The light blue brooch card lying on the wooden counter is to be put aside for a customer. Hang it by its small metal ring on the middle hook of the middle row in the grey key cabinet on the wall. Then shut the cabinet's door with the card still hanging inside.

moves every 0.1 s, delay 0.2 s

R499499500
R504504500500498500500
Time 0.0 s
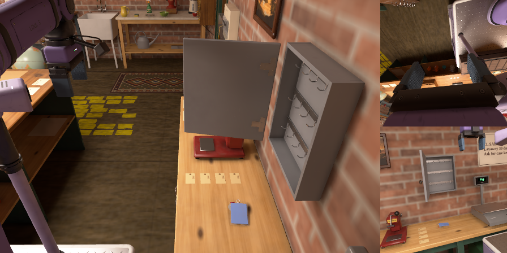C534 R424578410500600501501501400094e424548307

R511512501500494500500
R522521502501489499500
R531530502501485499500
R536535502501482499500
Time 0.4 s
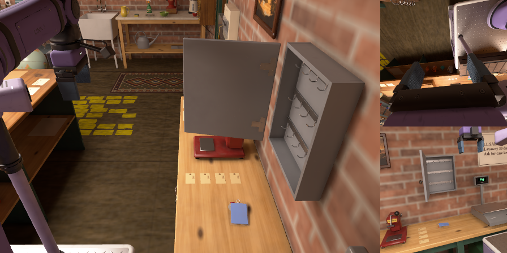C534 R428582410500600501507501400094e425548307

R537536503501481499500
R537536504501482499500
R537536504501482499500
R537536503501482499500
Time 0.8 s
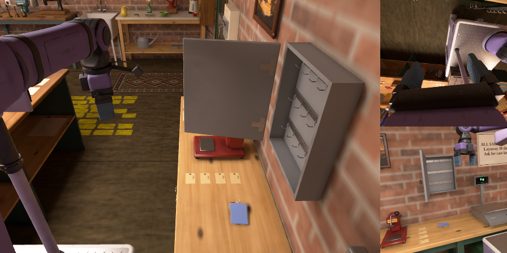C534 R444597412501600503534502406094e426548308

R536536503501482498500
R537537503501482498500
R536536504501482499500
R536536504502481499500
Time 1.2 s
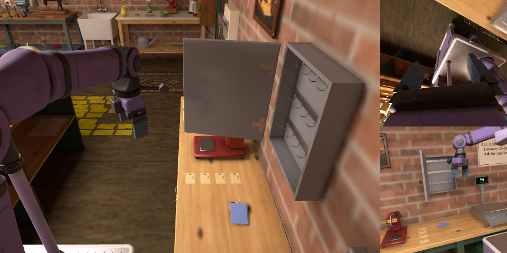C534 R461614414502600504558502419094e428549313

R536536503502481499500
R537537503501481498500
R535537504501482498500
R536538504501482499500e515509527
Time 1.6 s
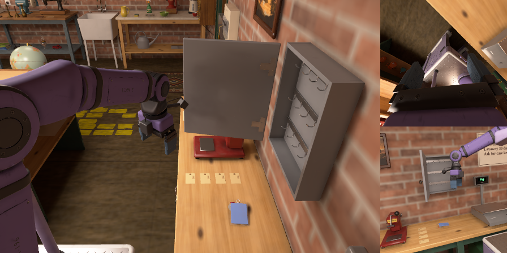C534 R478630416502600507579503439094e433550321

R536538504501482499500
R535537504501482498500
R535536504501482498500
R534537504501482499500
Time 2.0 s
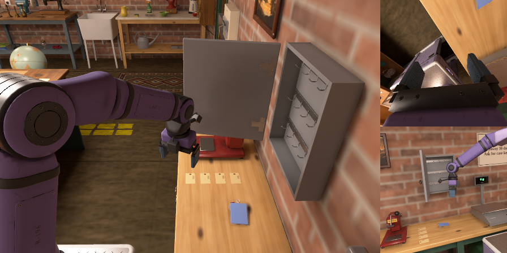C534 R494647418502600508593502463094e440554333

R535538504502482499500
R535538504501487499500
R534539504
R533538504
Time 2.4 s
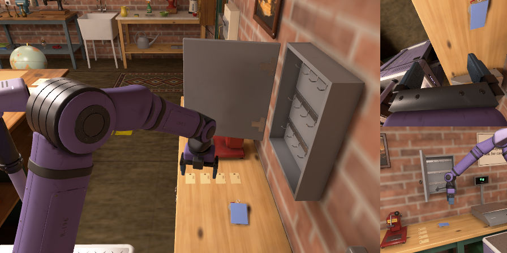C534 R510664420501599510599500489094e452560343

R534538504501500499500
R532538504e528526522
R533540504e529529522
R532541505500500500500e531531521
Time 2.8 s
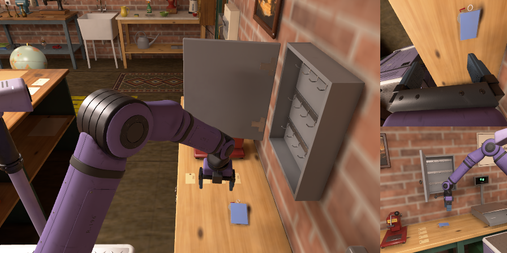C534 R525682422501599510600500491094e466570353

R532542505
R528540505
R526539505
R521533504
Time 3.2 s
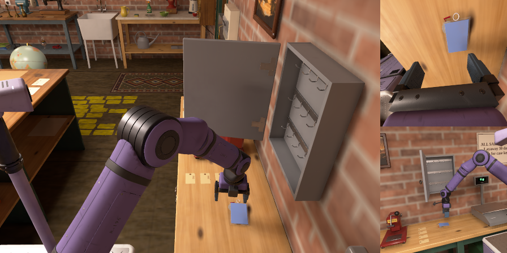C534 R540700424500600510600500491094e479584362

R515526503
R508515502
R504507501
hold
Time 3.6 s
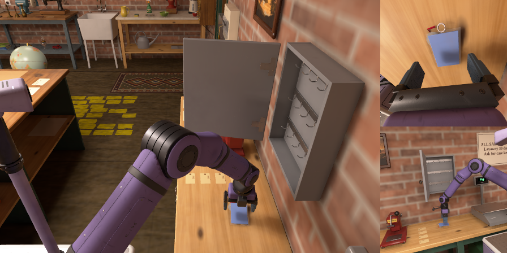C534 R548714426501599510600500491094e489596367

hold
hold
hold
hold
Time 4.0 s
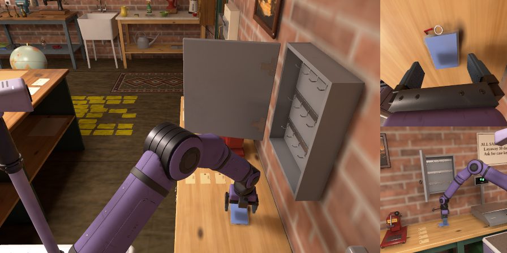C534 R549715427501599510600500491094e490598368

R498498499
hold
R498498500
hold
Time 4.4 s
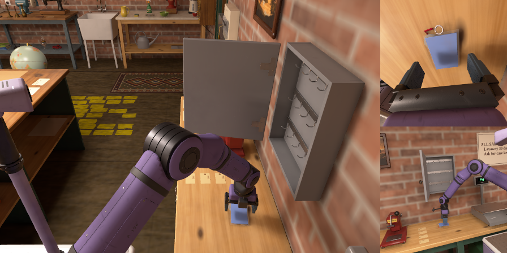C534 R549715427501599510600500491094e490598368

hold
R500504500
R501510501
R501515502501501500500
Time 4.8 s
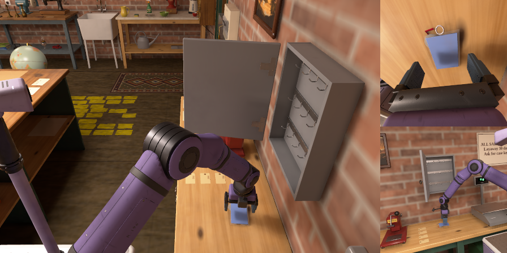C534 R549715427501599510600500491094e490598368

R501517503
R501516503
R500512502
R499509500
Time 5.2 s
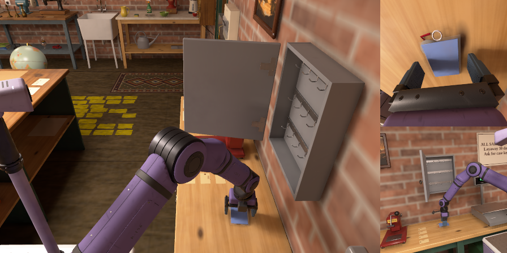C534 R550722428501599511600500490094e493602370

R499505500
hold
hold
hold
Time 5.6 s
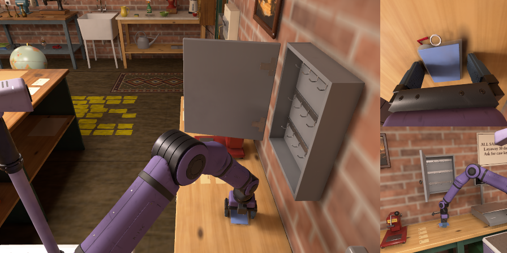C534 R550726429501599511600500490094e494605371

R499500500500499500492
hold
R498500500501500500492
hold
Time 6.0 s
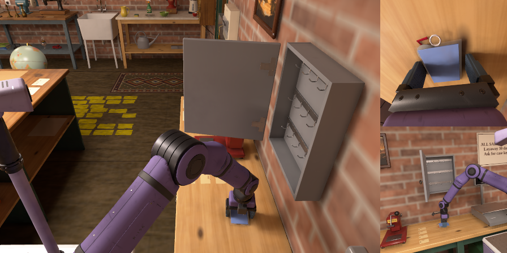C534 R550726429501599511600500491086e494605371

R498500499500500500492
hold
R499500500500500500492
hold
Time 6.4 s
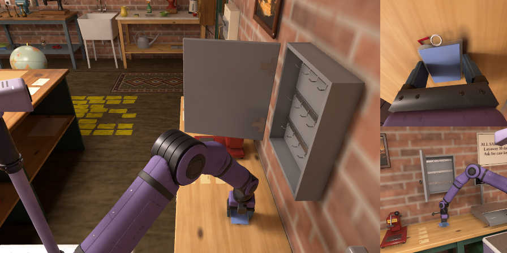C534 R550726429501599511600500491074e494605371

R498495499
R498485499501501500500
R495476500505503498500e491481491
R491472500511506496500e489472484
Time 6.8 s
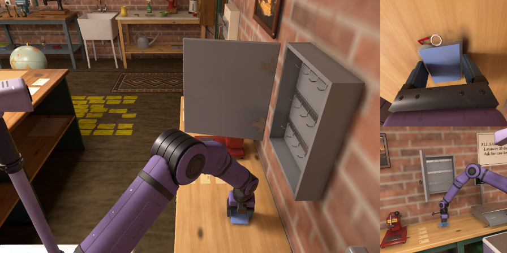C534 R550724429501599511600500490074e493605371

R487472500514509495500e491469478
R487472499515510495500
R489471499515510495500
R491470499515510495500
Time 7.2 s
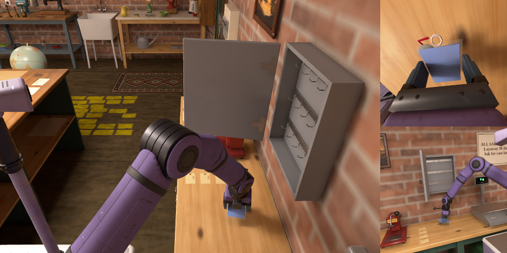C534 R546713429509596527598496479074e489593364

R493470498515509494500
R497469497515509494500
R500469496515509495500
R503468496516510495500
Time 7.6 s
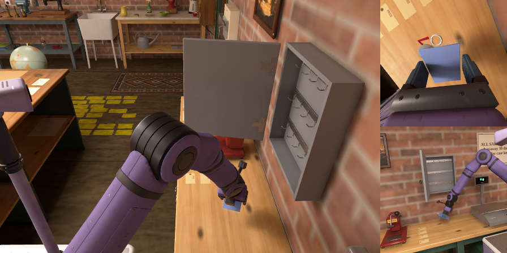C534 R542700428522586546593495464074e488582351

R505468495516510495500
R506468495516510494500
R507466494513511494500
R508463493509513494500
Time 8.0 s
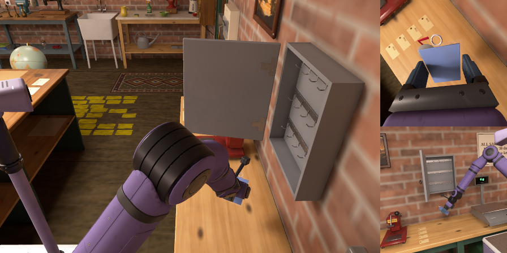C534 R544687426536572560586498450074e493577334

R508460492506515494500
R508459490504517493500e464478505
R509457489504517493500
R510456489503517493500
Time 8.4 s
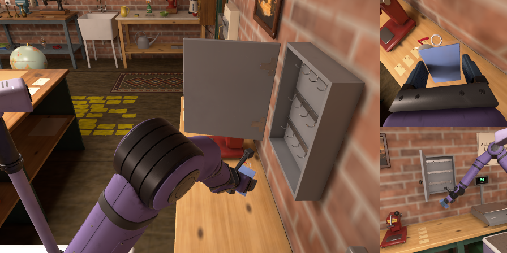C534 R548671423555559559574498433074e488571326

R510456489503518493500
R509456490504518493500
R510456490504518493500
R512456491504518493500
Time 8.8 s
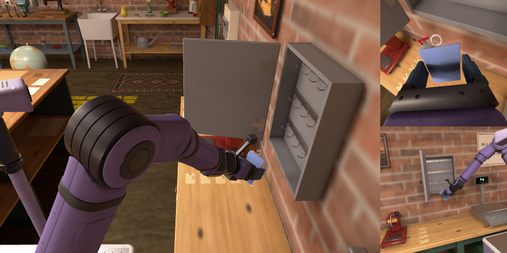C534 R553652418574550545554496416074e472562329

R514458493504518493500
R517459495504517493500
R518463497503515494500
R517471500502511496500
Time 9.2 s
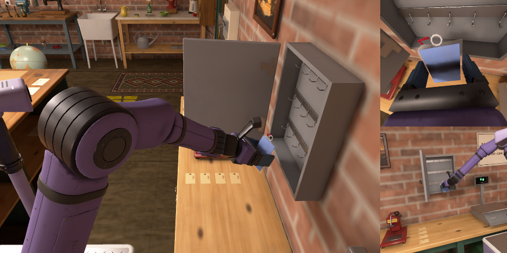C534 R559634415588540526529498404074e464559330

R513479501501507497500
R506488501
R502493500
hold
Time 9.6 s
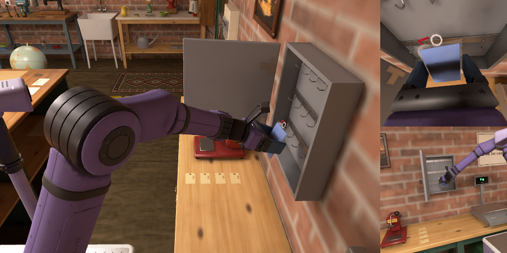C534 R566623415593535513515500401074e464560332

hold
hold
R504491501
R510483503
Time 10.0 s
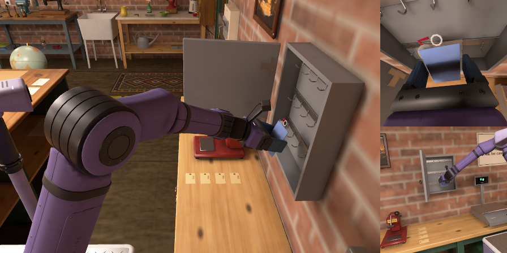C534 R566622415593534514515499401074e464560332

R514481503501500500500
R514483503
R511491501
R509498500
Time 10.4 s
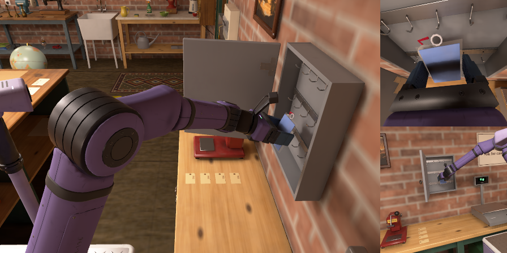C534 R571616416593534514515500401074e466561332

R508501500
R507503500500500499500
R507504500500502498500
R507503500500504497500
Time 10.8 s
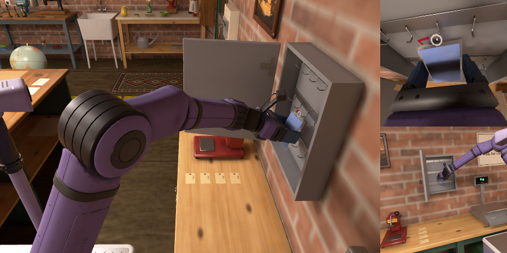C534 R576615416593534514515500401074e468562333

R507503501500505495500
R507502501501506494500
R506503500501505494500
R503501500500503495500
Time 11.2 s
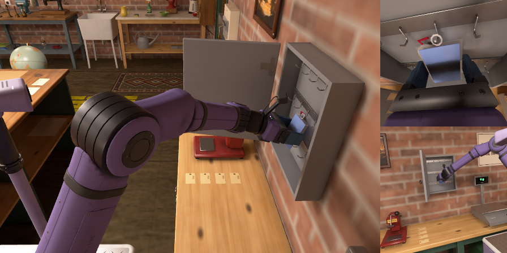C534 R579617417595529508509500400074e471564336

R500500500
hold
hold
R499499499500500500520
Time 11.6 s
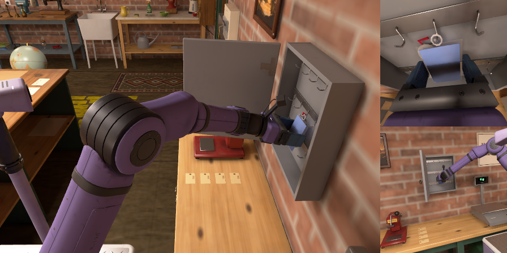C534 R581618417597524505505500400074e473567339

hold
hold
hold
hold
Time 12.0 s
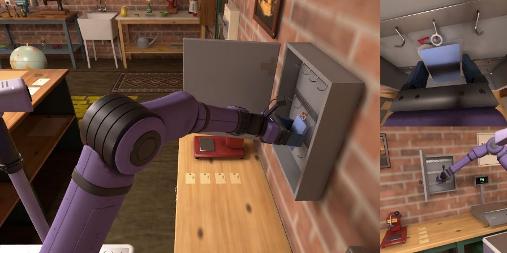C534 R581618417597524505505500400074e473567339

hold
R493499499500501501500
R483499499500502502500
R470496501500502503495
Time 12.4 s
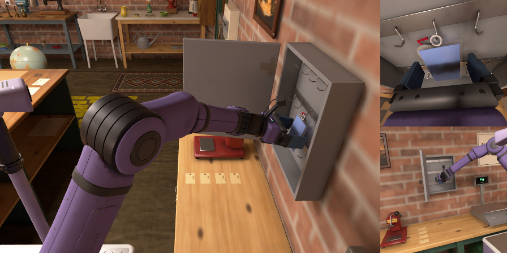C534 R581618417597524504505500400094e473567339

R459492504500502504500
R452487508500503505493
R450485511500504505500
R451484512500504505493
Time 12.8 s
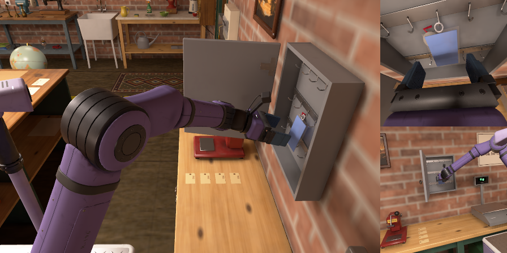C534 R567617418596529501502500400082e467563338

R451484512500503506500
R450484513500503505485
R451484513500502503500
R452484513500500503486
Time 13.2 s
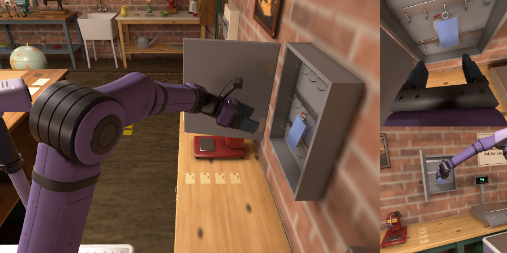C534 R546610423593537497497500400065e458559336

R450483514
R452486515500501502486
R451488519500501502500
R453491521500500502490
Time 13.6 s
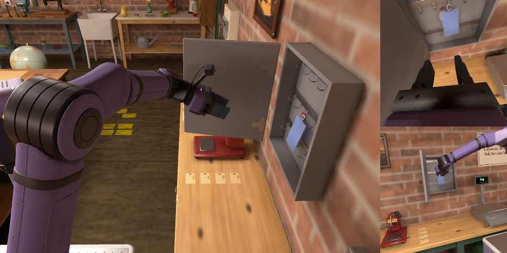C534 R525604429592540496496500400036e451557335

R453494524500500502500
R454496526500500502490
R455498528500500502500
R459499531500500502489
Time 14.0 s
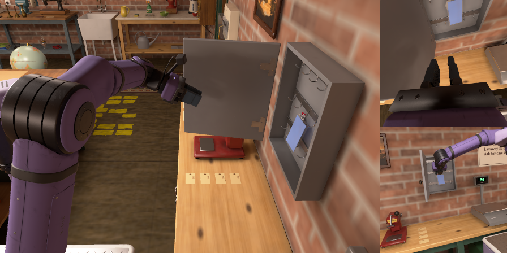C534 R504601439590543496496500400012e447557339

R463500537500500502500
R473500541500500502500
R485499546
R496499546
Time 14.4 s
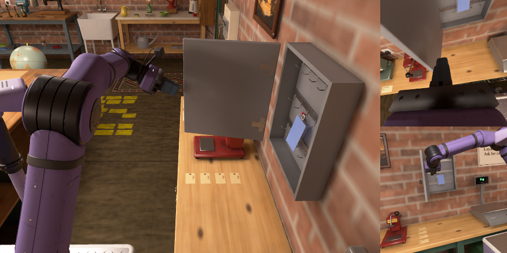C534 R488601454588547496496500400000e446562351

R504500542
R508499532
R507499522
R504498512
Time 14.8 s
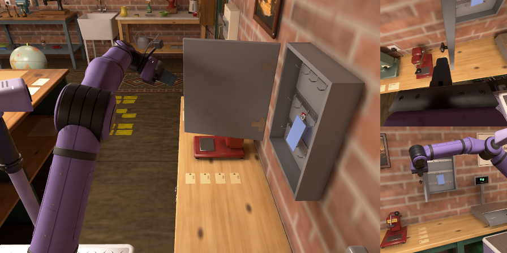C534 R487601473588548496495499400000e447575369

hold
hold
hold
hold
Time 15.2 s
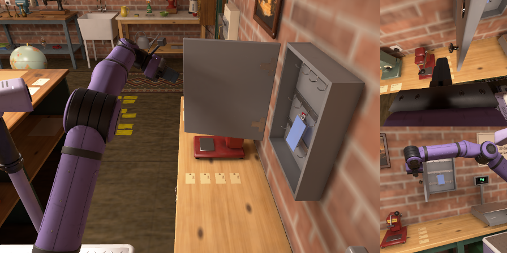C534 R488601478588547496496499400000e447580376

hold
hold
R500499498
hold
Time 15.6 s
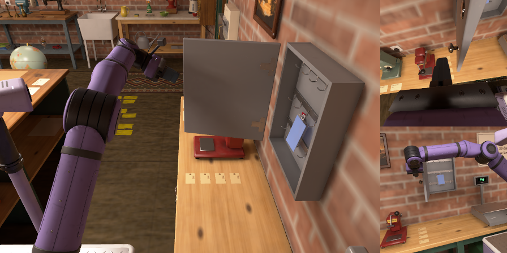C534 R489601478588547496496500400000e447580376

hold
hold
R506499496
R515499492
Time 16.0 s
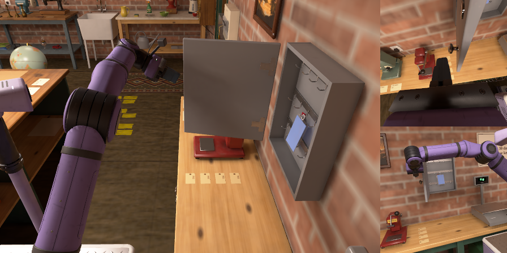C534 R489601478588547496496500400000e447580376

R522498488
R523499485
R516499482
R509499478
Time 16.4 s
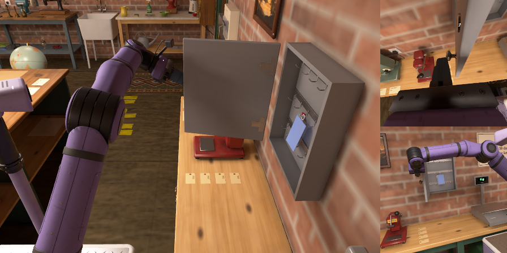C534 R496601474588547496496499400000e450578373

R503498473
R500498468
R498498460
R499498453
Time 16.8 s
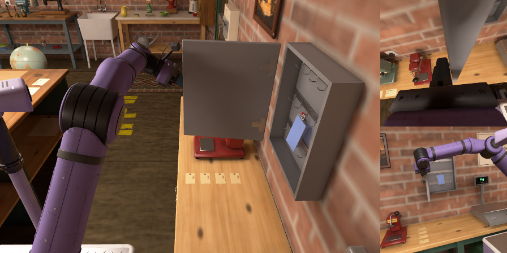C534 R500601464588547496496500400000e452572364

R502498451
R505499451
R509499452
R513498452
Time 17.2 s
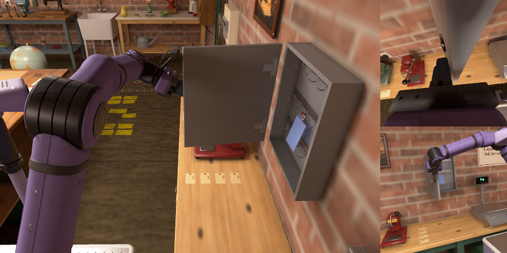C534 R502601445588547497496500400000e449561347

R517498453
R520499455
R523499458
R527499460
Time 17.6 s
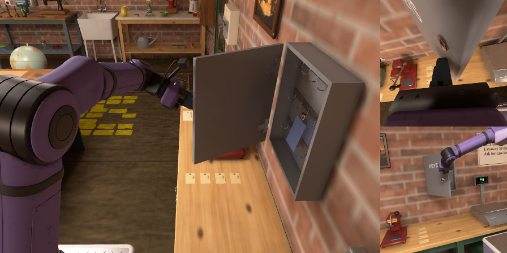C534 R509601424588546496496500400000e444554329

R530499462
R532499465
R535498468
R538498470501501500500
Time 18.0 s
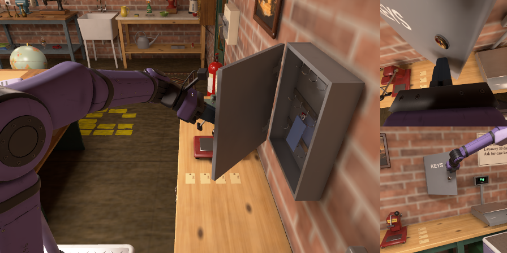C534 R521601407588547496496499400000e439550318

R539499475
R538499479
R535499483
R531499488
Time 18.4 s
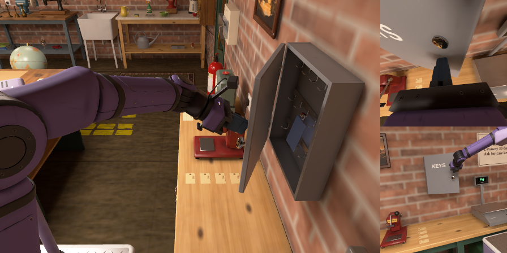C534 R539601396588547496495500400000e439550314

R530499491
R530499493
R530499494
R528499495
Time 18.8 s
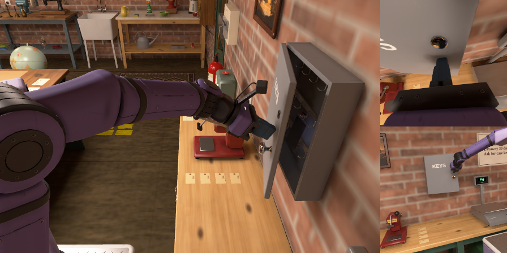C534 R553601391588547496495500400000e445551315

R521499496
R511498498
R495498499
R480499500500500500533
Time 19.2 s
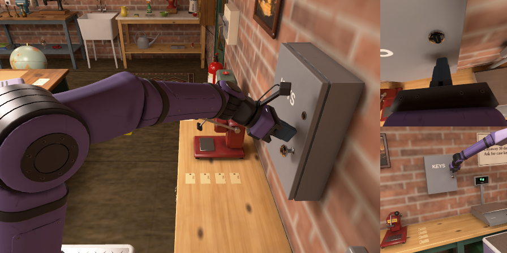C534 R565601389588547496495500400000e451552317

R464499502
R455498503500500500540
R454498502500500500540
R461499501500500500540
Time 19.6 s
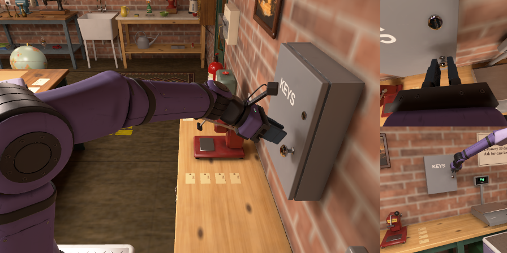C534 R554601389588547496496500400029e447551315

R471499501500500500536
R481499501
R490500500
hold
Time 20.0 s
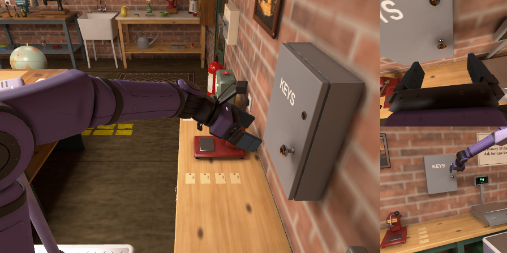C534 R540601390588546496496500400094e437549311

hold
hold
hold
hold
